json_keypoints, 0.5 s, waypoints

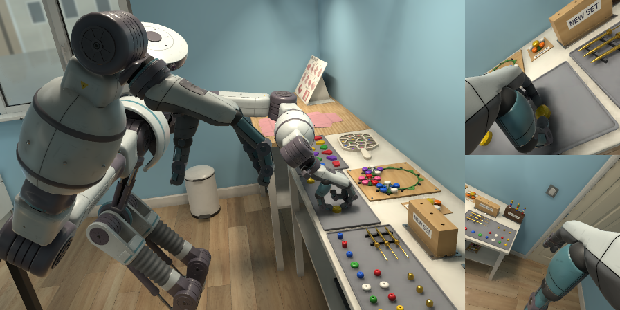R 475 -702 1300, 0 0 -100, 100 0 0, 119, tips 21 -14 152, 30 130 154, 6 130 155. L 706 -102 859, 0 0 -100, -97 -23 0, 12, tips 25 -34 133, 26 -80 135, 9 -54 86. Camera 611 -1231 1546, -19 91 -37, 98 15 -13
{"right": {"points": [474.8, -702.5, 1419.6, 405.7, -702.5, 1299.4, 544.7, -702.5, 1299.9], "thumb": [21.3, -13.6, 151.9], "index": [29.9, 129.6, 153.6], "middle": [5.7, 130.3, 154.5]}, "left": {"points": [706.2, -101.7, 979.2, 690.6, -105.3, 859.1, 722.0, -98.0, 859.2], "thumb": [24.7, -34.5, 132.8], "index": [25.9, -80.3, 135.3], "middle": [8.9, -53.9, 86.3]}}

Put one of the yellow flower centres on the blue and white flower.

{"right": {"points": [475.0, -702.5, 1419.6, 405.9, -702.4, 1299.4, 544.9, -702.4, 1299.8], "thumb": [21.2, -13.5, 151.9], "index": [30.0, 129.5, 153.6], "middle": [5.7, 130.2, 154.5]}, "left": {"points": [743.2, -78.2, 1012.5, 734.1, -82.9, 892.5, 751.7, -73.4, 892.4], "thumb": [24.8, -38.5, 131.9], "index": [27.0, -74.7, 133.3], "middle": [8.8, -54.2, 83.0]}}
